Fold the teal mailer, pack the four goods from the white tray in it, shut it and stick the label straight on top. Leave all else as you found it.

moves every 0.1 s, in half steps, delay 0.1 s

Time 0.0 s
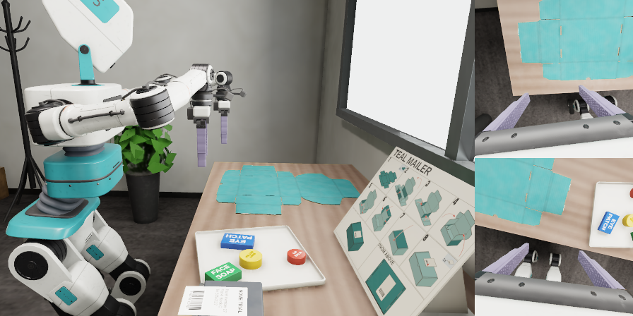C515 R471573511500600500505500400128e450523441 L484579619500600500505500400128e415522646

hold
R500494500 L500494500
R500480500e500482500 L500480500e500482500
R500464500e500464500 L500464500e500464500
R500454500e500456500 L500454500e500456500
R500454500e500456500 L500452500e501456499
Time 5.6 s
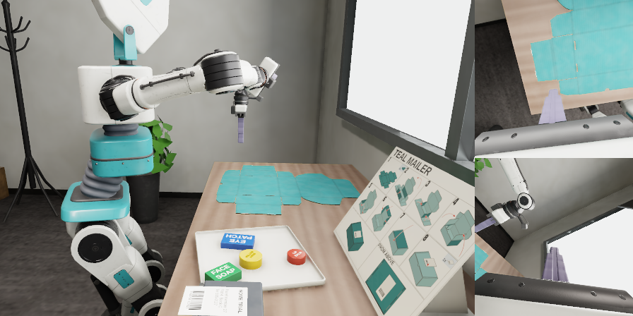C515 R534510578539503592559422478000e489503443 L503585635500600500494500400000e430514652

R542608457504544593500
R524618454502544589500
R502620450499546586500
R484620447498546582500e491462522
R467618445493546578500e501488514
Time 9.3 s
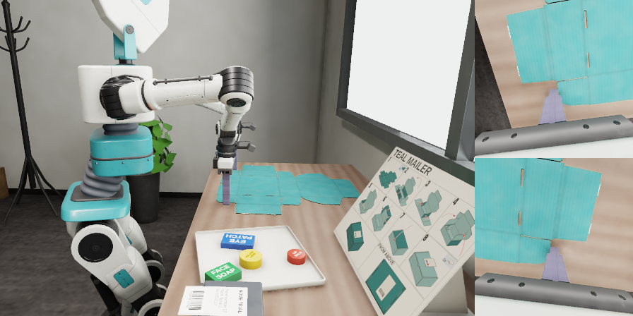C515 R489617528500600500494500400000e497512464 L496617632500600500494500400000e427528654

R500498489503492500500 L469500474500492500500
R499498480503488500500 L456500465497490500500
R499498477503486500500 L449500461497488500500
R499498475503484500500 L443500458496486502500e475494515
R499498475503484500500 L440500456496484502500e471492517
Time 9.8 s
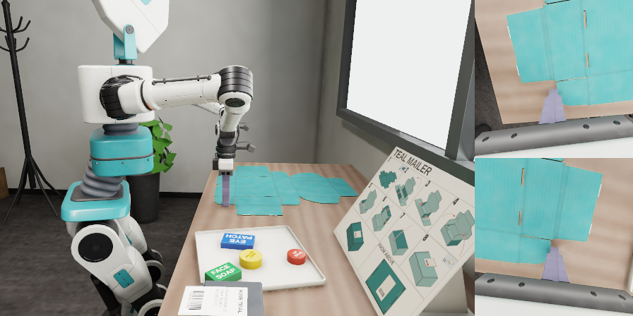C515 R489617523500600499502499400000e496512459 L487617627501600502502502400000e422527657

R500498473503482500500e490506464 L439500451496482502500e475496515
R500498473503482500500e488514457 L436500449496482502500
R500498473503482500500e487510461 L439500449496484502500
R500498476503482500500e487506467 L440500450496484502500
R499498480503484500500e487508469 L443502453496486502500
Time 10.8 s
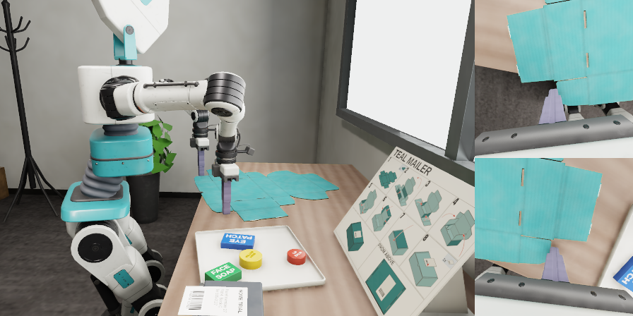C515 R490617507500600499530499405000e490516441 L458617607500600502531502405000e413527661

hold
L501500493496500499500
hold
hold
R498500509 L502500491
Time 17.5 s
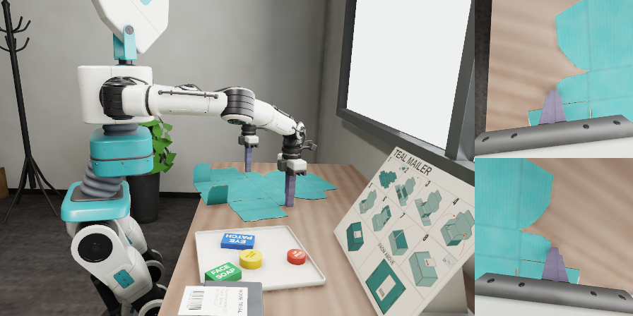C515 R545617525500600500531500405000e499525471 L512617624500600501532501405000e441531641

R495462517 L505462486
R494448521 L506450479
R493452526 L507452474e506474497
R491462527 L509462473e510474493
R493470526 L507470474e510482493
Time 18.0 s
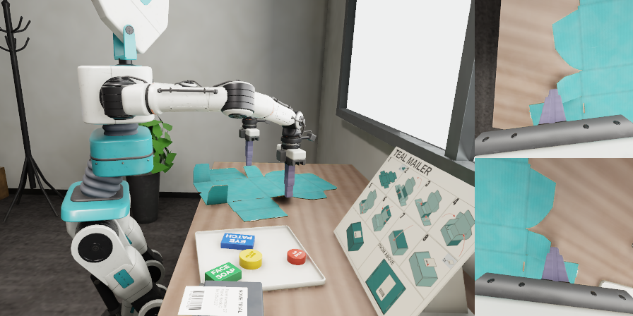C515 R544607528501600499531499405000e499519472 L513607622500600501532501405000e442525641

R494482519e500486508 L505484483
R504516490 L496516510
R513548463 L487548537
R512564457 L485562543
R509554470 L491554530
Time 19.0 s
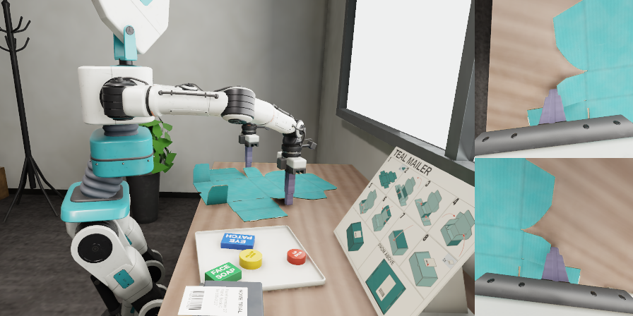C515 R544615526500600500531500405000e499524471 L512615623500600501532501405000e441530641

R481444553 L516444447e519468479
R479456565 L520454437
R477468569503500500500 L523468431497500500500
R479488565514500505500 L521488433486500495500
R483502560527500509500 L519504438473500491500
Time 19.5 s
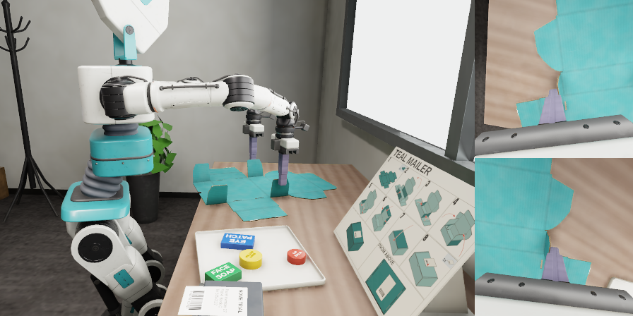C515 R539602541500600501531501405000e498517480 L517602609500600500531500405000e447524635

R482518554533500511500 L516520447466500490500
R484528550536500511500 L517526453466500487500
R489534539530500509500 L514532461470500488500
R491532530524500506500 L509534470477500492500
R494530521516500504500 L506530479484500496500
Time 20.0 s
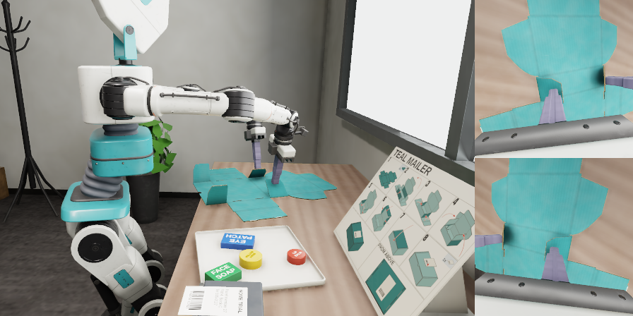C515 R535607555491595528530530409000e499526476 L521607594510596472530470409000e444533637

R496518510 L504518490
R504478484497500500500 L495478514503500500500e498476511
R513438460489500498500e502452480 L486438542511500502500e492452523
R513424444483500495500e502438477 L480422555516500504500e487448526
R509430440481500494500e499446475 L474430555519500506500
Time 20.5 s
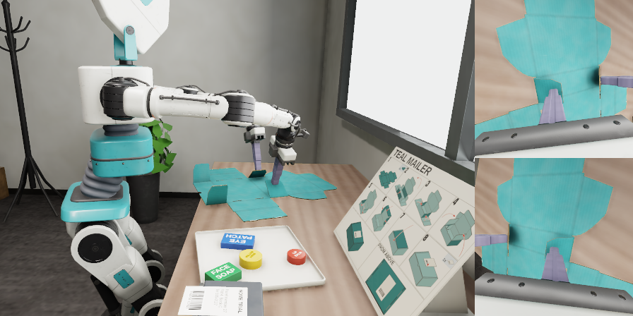C515 R535604554490594532529533410000e499525473 L521604596511595469529467410000e443532639

R504452430477500492500e498452476 L461452557524500509500
R494474424473500494500 L450472557526500510500
R485492418471500493500 L443492559526500510500
R482504416474500493500 L437506559524500509500
R481520414483500495500 L434520556519500506500
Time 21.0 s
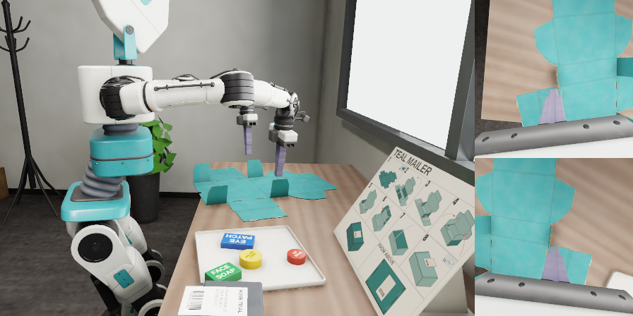C515 R535593534497599510531510405000e498513465 L509593611504599490531490406000e437521646

R480532416489500498500e486498444 L434530556512500505500
R477540416e483506438 L434540556
R478544417e477510430 L433546555501500501500
R477550416 L433548555
R477550419 L436548552e438510532
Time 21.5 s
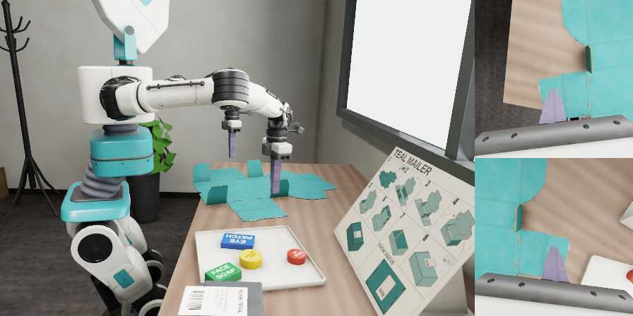C515 R529603508500600501531501405000e492514444 L489603628500600500531500405000e419524659

R480544430 L444546546
R484540444 L455540537
R490534466 L473534521
R497528486 L489528509
R500524497 L499524501
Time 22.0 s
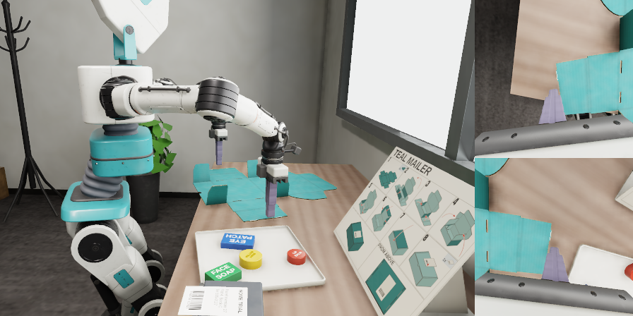C515 R525614493500600501531501405000e487519434 L477614638500600500531500405000e409527663

R500520503 L501520499
R499512501 L501512499
R500506500
hold
hold
R500462500 L500460500
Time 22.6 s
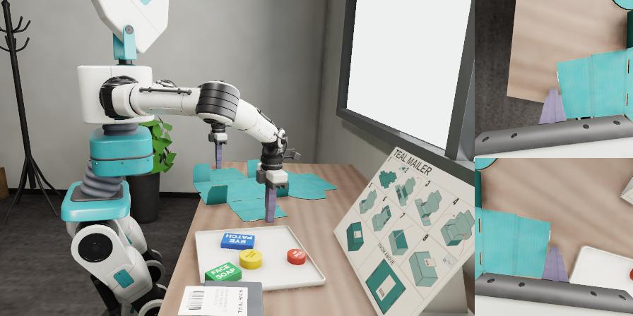C515 R525617493500600501531501405000e488520435 L477617638500600500531500405000e410528663

R500420500e490464488 L500418500
R497402503 L498400496
R489410503e493480493 L491410492e487464505
R471432508e485476484 L479434475
R447456513e487474488 L464458456
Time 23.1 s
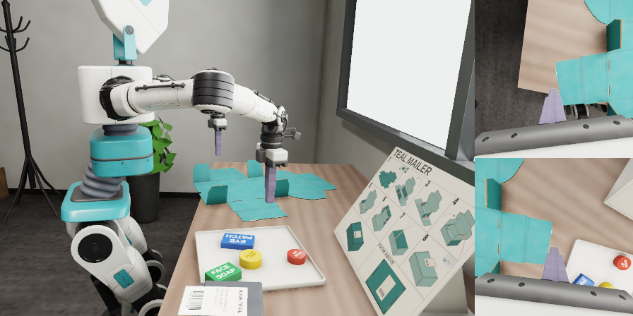C515 R523597494500600501531501405000e484512431 L476597636501600500531500405000e406520664

R424478523 L451478438
R410494526 L442494427
R406500528 L440500423
R409498528 L440500426
R426498524 L454500441
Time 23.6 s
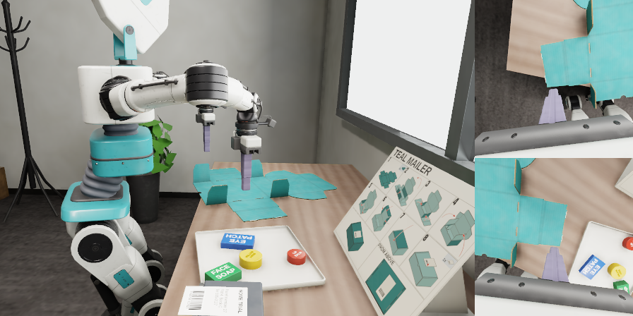C515 R500593500501600500531500405000e482510429 L461592618500600501531501405000e403519665

R447506519e508492515 L470504459
R468530522 L489528468e517504496
R483552528 L504554469e532512492
R490562532 L511562467
R491556533 L511556467
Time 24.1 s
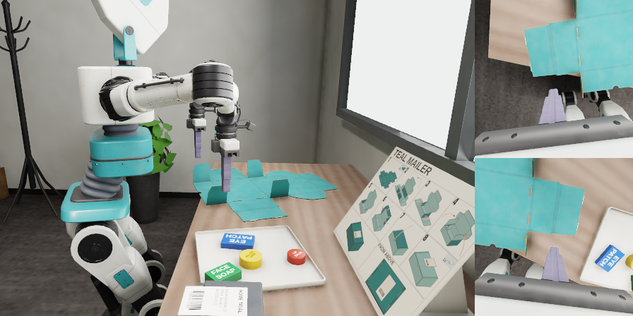C515 R489600507500600500531500405000e488512436 L457600607500600501531501405000e410522663

R487536537 L511536464
R486512542 L512514457
R486486547 L514488453
R486470550 L516470450499500499500
R482472557507500501500e513484539 L519472444493500496500
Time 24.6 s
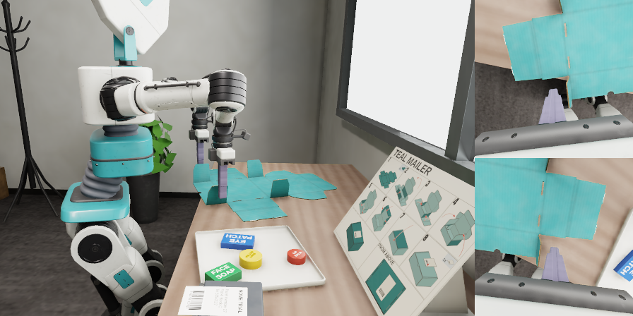C515 R486604518500600500531500405000e493512449 L460605595500600500531501405000e422524657

R481484562514500505500e509494525 L519484438486500495500
R481502559524500509500 L519502441476500494500
R482518554532500510500 L518518446467500491500
R485530549536500511500 L515530451464500489500
R488534543534500510500 L512534457466500487500
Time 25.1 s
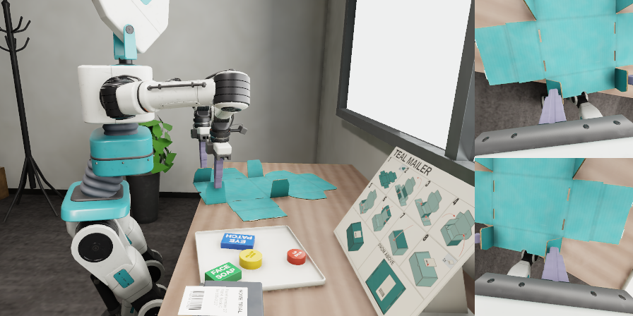C515 R481604534493598520530521407000e494518448 L466604580506598480531479407000e422529657

R490536532526500507500 L511536467476500491500
R494528519514500502500 L506528481486500495500
R504486490500500500500 L496486513500500500500
R513440460490500496500 L489440541511500502500
R519422447484500494500e485440472 L487422553516500504500
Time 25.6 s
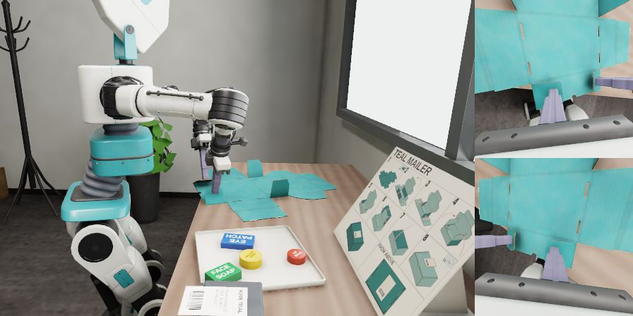C515 R480607537489594533529535411000e491520442 L467607577511594468529466411000e416530660

R525430444480500495500 L487430559519500506500
R537452442476500494500 L497450568523500510500e499456504
R550474440471500493500e497478500 L507472578527500512500e508462497
R558492440471500493500e500480508 L513492583529502510500
R563504441474500493500e502486510 L518504584526502507500
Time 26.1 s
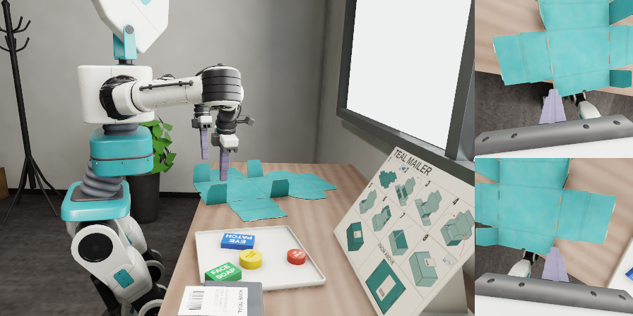C515 R490593522496599513531514406000e489510440 L466593595504599488531487406000e415520661

R564518442481500494500e499498499 L520518584519500506500
R564532442487500496500e495510487 L522530585513500504500
R566540444e491516478 L522542585
R567546445 L523546584
R567548445 L522548583
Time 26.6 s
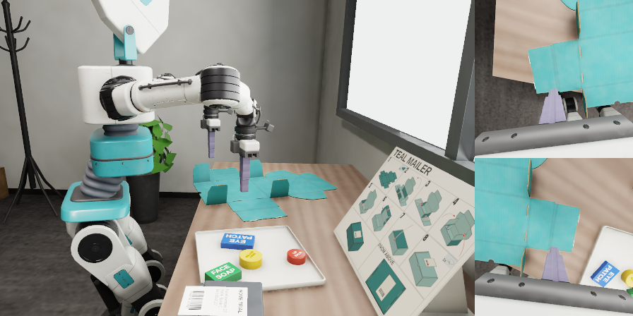C515 R506599507499600501531501405000e488511437 L471599616500600500531500405000e412521662

R566548446 L523548581
R556546454 L520544570
R545540463 L516540556
R527532479 L510532534
R511526491 L505526513
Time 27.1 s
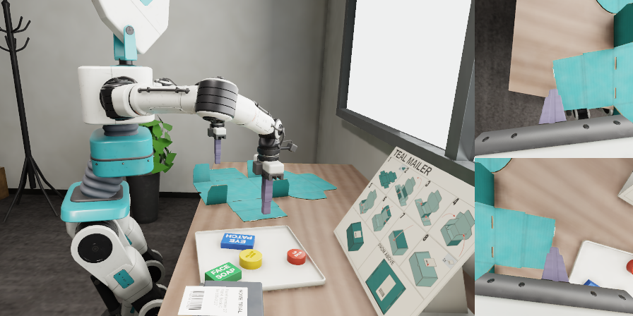C515 R523612494499600501531501405000e487518434 L476612637500600499531500405000e408526663

R503524500 L503524503
R499522501 L501522499
R499512501
L499504499
L500502500
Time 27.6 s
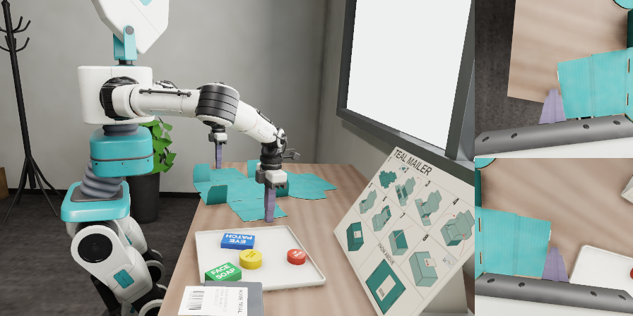C515 R524617493500600500531500405000e487521435 L477617638500600500531500405000e409529663

hold
R500504503
R499504507 L503502494
R496504513e506492511 L504502487
R494504519e508496512 L505502483
R494504521 L505500486
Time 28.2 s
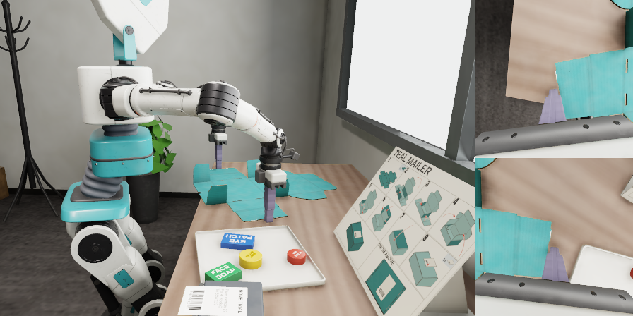C515 R524617495500600500531500405000e488520436 L477617636500600500531500405000e410529662

R495496514 L504494490
R495486512 L503482494
R496466513 L504466490
R495452514 L505454486e501476501
R492448520 L506448481
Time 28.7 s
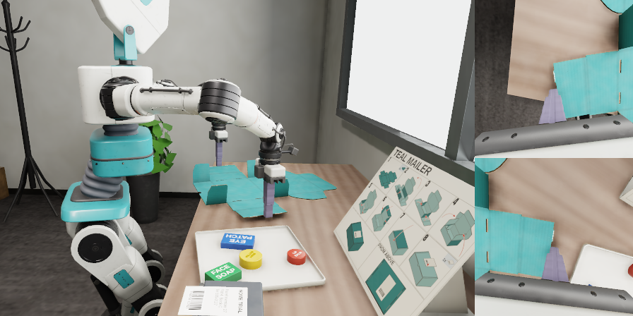C515 R523613496500600499531499405000e488519436 L477613636500600501531501405000e410528662

R492448523 L508448477
R491452527e502474507 L509452473
R490458532 L509458470
R490464534 L510464468
R490474529 L509476473
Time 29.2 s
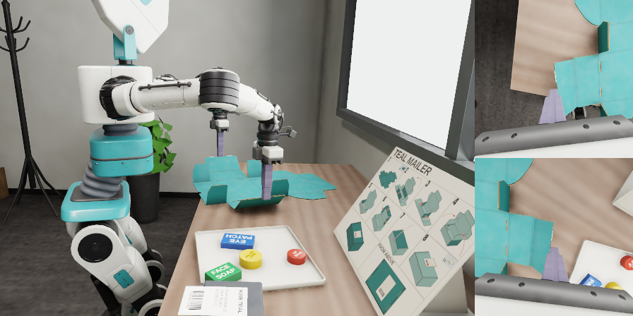C515 R521599502500600499531499405000e488512438 L479599630500600501531501405000e413521662

R501510499 L500510503
R510548466 L490548534
R512570457 L488570543
R510574466 L490574534
R506564481 L494562521
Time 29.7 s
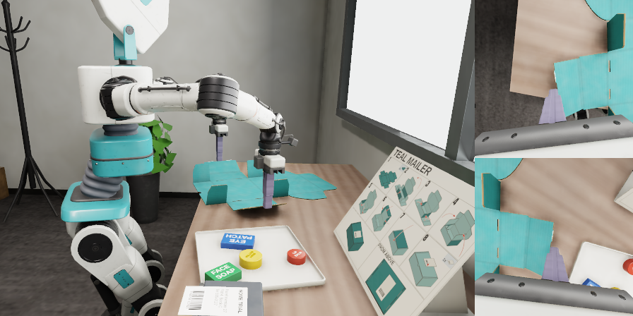C515 R523609496500600500531500405000e488516435 L478609635500600500531500405000e410525663

R501546493 L498544509
R501524499e503500506 L499524501
R500506500e503494506
hold
hold
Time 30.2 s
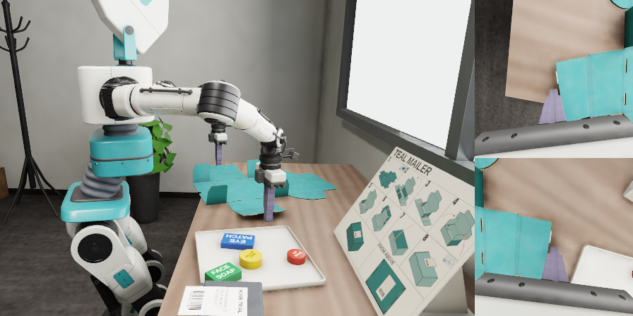C515 R524617495500600500531500405000e488520436 L477617637500600500531500405000e410529663

R498492509 L504492493
R495480517 L506482484e511486497
R494462519 L506466481
R494448519 L506450481
R492444523 L508444477
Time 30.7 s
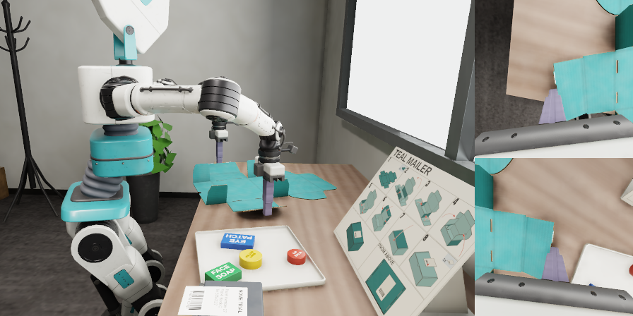C515 R523611497500600500531500405000e488518436 L478612634500600501531501405000e411526662

R490442529 L509442473
R487436540 L511438461
R485432552 L515434451
R481436559 L519434441
R480442566e514468543 L520440434e543470480
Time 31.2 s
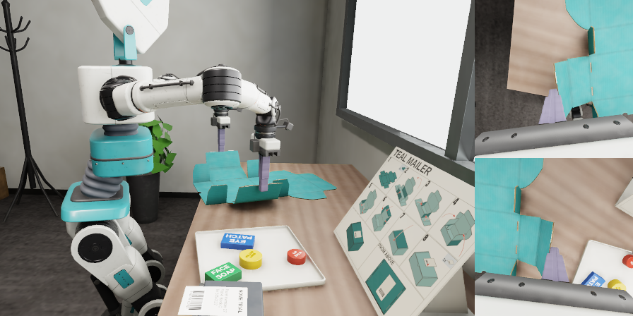C515 R519593509500600500531500405000e490510441 L482593623500600500531500405000e417520660

R476452573e516468550 L523452428
R476462576e518476557 L524462424
R475476580501500501500e518486560 L525474420
R475488583506500503500e515494557 L526486418496500499500
R476510576516500504500e511510535 L525506423486500495500
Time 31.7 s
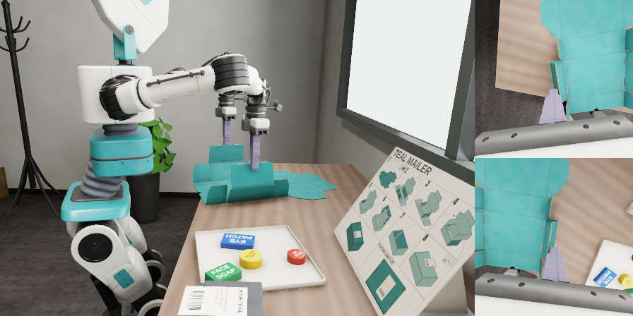C515 R513583528500600501531501405000e494504454 L488583604500600500531500405000e428515653

R479528567524500506500 L523526428476500491500
R484544556530500509500 L520546440470500491500
R490548537527500509500 L513552460471500493500
R504514487507500504500 L498514511491500498500
R519470438487500496500 L481468562513500504500
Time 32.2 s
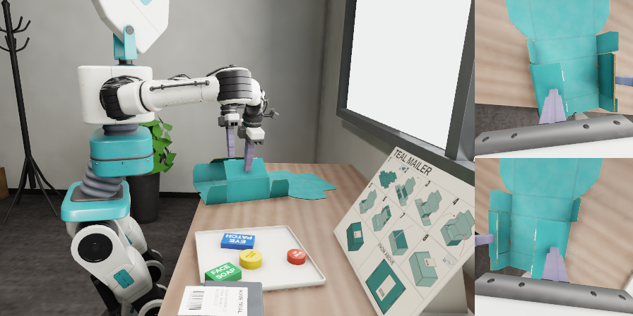C515 R508591542493598520530522407000e496512457 L493591589506598480530479407000e432522651

R526444418480500492500e483460468 L475444580520500505500
R526440418481500494500e482458472 L474440582519500506500
R520444426483496495500 L478442577517502505500
R507450436484490496540 L484448564516508504540
R480470465490478496540 L496468534510522501540
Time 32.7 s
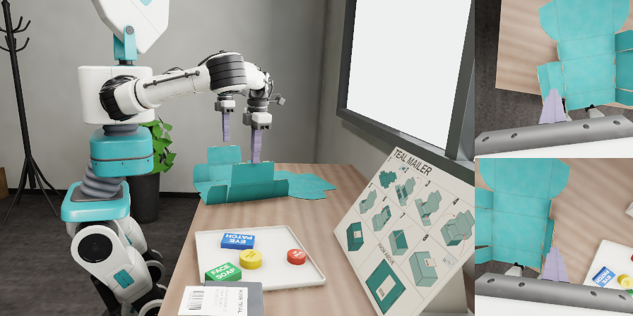C515 R514577522499600505533505406000e492504449 L486577609502600496529495404000e424515655

R453492498494464497540 L510490504504538496540e503490497
R431508521496452499540 L522506479500550492540e512500492
R417516537497446500533 L527514465497554492535e518508489
R412520542500444500500 L530518459495556490500e518510489
R412520542500442500500 L530516459495558490500
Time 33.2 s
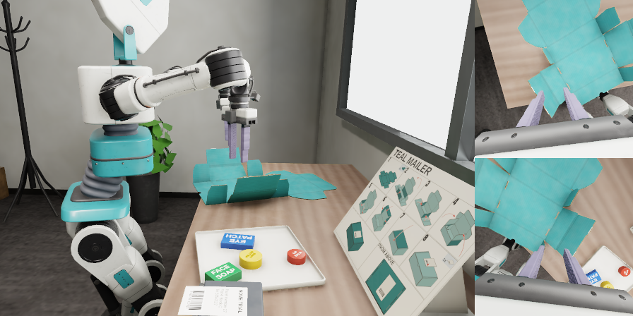C515 R497576525500600500568500427050e491501449 L491576606506600495488496401050e426513654

R412520542500442500500 L528516458495558490500
R412522542500444500500 L528518458494558489500
R420524546500448500500e513496566 L528516458494558489500
R433532549500450497500 L527516459495558490500
R448544556500454492500 L527516459495558490500
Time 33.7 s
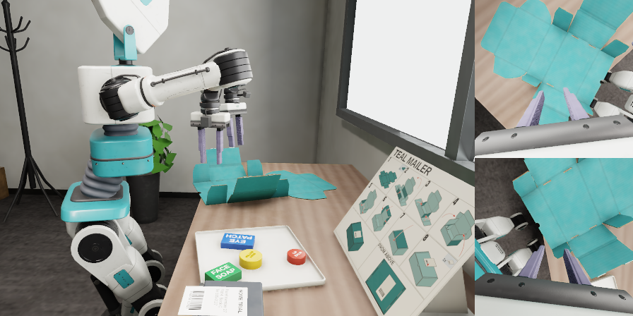C515 R474583537502600500596498472050e495501464 L499580595510598486436495423050e432518651

R461552562501460487500 L528518458495556490500
R470558568502464486500 L524524462495552490500
R476562570502464483500 L521532468495546490500
R477564572502464483500 L516550477495534493500e512524487
R480564572502466483500 L509568484498522496500e507528490
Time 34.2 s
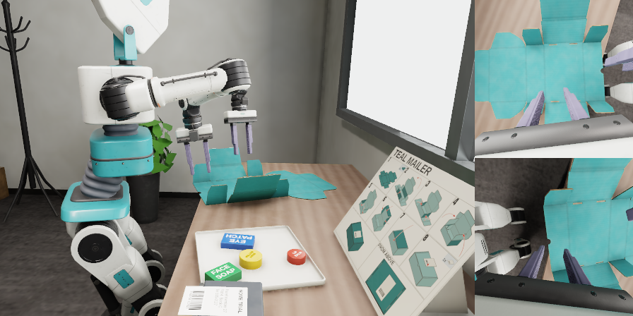C515 R464598555515599503598485510050e495506492 L505588585509597477407499462050e438524645

R487562561504470484500 L505582491500512497500e507536490
R493560548502476489500 L501592499
R505560530501488493500 L500584500
R513554515503496497500e495526514 L500568500
R509532505 L500548500
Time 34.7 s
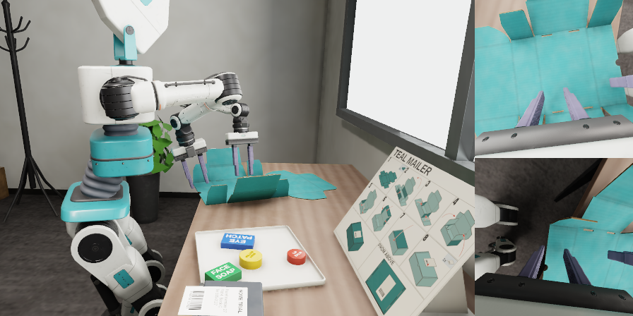C515 R462616568525597508592474530050e490516511 L506610583508597476405500470050e440534642

R503510500500500500500 L500532500
R500500500 L500522503
L499520501e500502497
L499518501
hold
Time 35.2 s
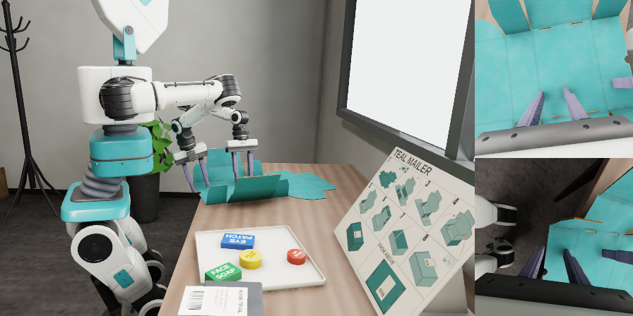C515 R463618568525597508592474530050e489517512 L506616583508597475405500469050e440537641

hold
hold
R507500501
R511500502
R513500501
R511498502
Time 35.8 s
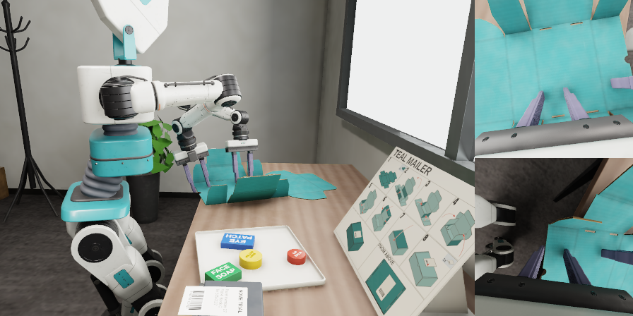C515 R464618568525597508592474530050e489518512 L506616583508597475405500469050e440537641

R510484501501500501500
R513468504504500501500
R520456505507498504500
R527450509512496511500
R534454513518496519500 L499518501
